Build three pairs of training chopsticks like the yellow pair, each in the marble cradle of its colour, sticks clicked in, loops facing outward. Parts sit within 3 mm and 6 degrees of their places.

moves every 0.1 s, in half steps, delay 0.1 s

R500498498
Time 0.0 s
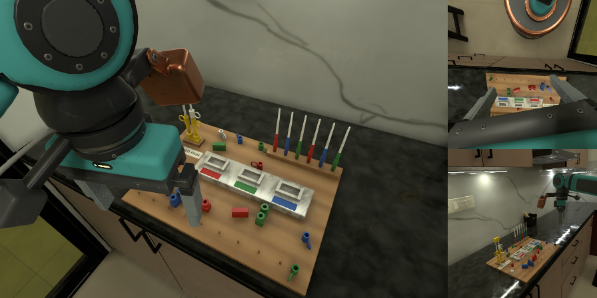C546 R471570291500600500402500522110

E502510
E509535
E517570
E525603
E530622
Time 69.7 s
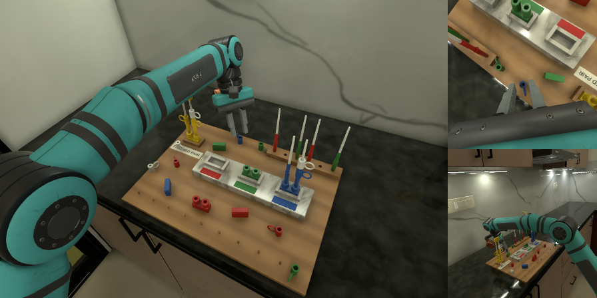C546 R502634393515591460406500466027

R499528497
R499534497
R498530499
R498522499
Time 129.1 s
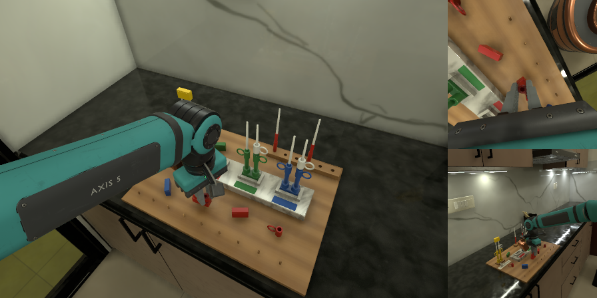C546 R480633338498600499424498435017

R531432607493508515500
R534444610492508516500
R529474598492508514500
R524508580493506512500
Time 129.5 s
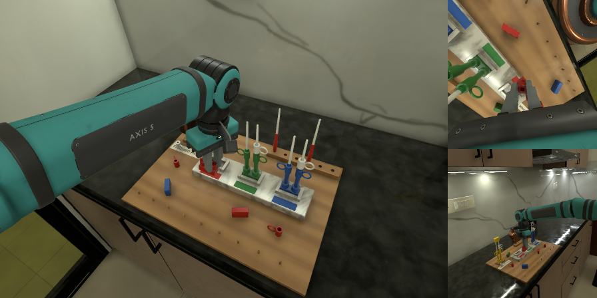C546 R485621354490599495422489439017

R512534550
R505540526
R500530507
R497516500
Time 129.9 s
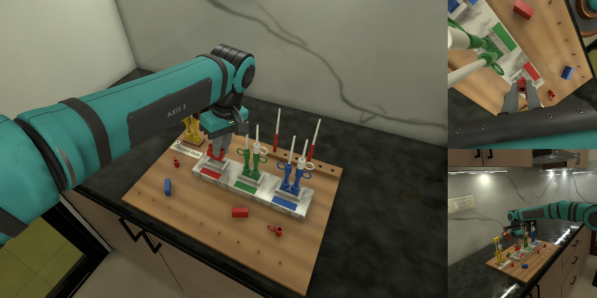C546 R488625365484598492421483441017

hold
hold
hold
hold
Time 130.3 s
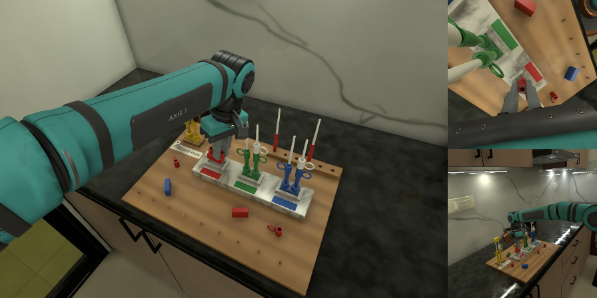C546 R488627366485599493421483441017

R498502499499500502500
R498508499499498502500
R498510499
R498508499
R500502500
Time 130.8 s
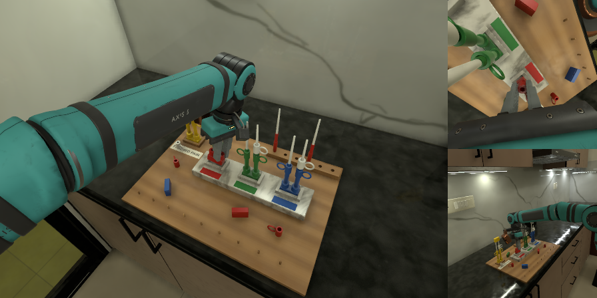C546 R489629366484598492421482441017

R503500500
R503498500502500497500
R501498498503500492500
R497498498506500485500
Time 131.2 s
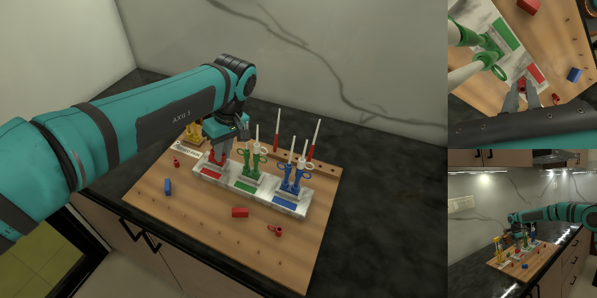C546 R489629366484598492421483441017

R495500496509502482500
R495502496511502478500
R495504496510502480500
R497508498
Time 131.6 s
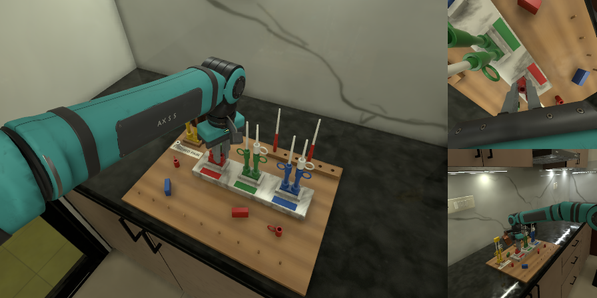C546 R489630366495600497420494441017

R497512498
R497510498
R497508498
hold
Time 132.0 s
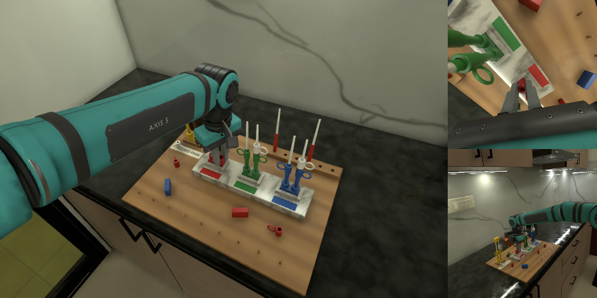C546 R488632365499600499419499441017

hold
hold
R498498499500500500511
hold
hold
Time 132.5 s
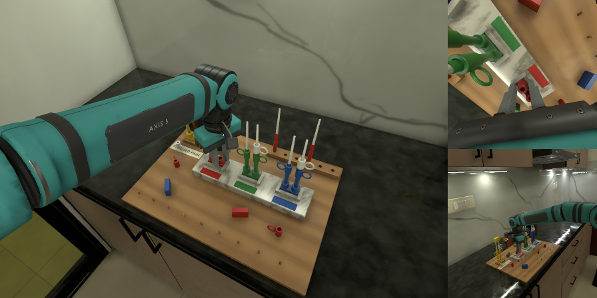C546 R488632365499600499419499441028

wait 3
R498490499
R498480499
R497454500
R499432504504506498500
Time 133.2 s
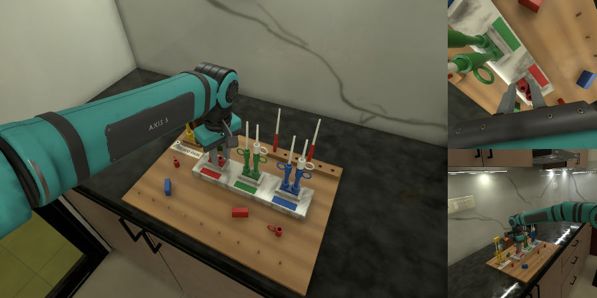C546 R488632365499600499419499441028

R505420524514522498500
R511426543526542499523
R517456564537560503500
R514486575543572506500
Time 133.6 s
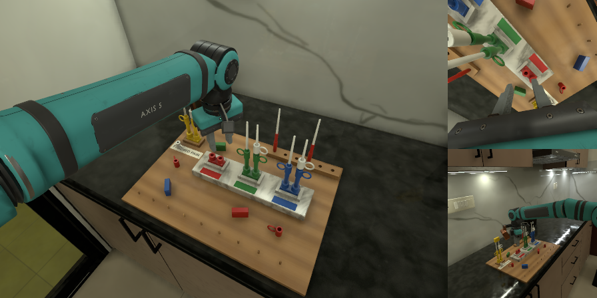C546 R490619370500600508411504454048

R499512579548576511500
R484526575546572513500
R472546558540556514500
R471562540529540510500
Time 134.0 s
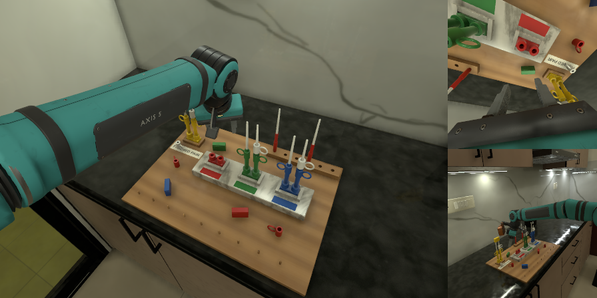C546 R490621383503594533400504497051

R478566520516522506500
R487554509
R494532501
R498518498502500500500
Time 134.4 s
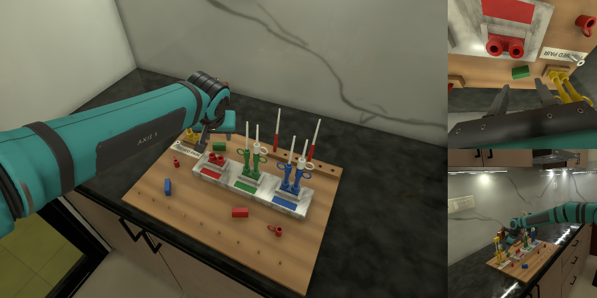C546 R487631388505591541401500511051

hold
hold
hold
R498506498
R498516498
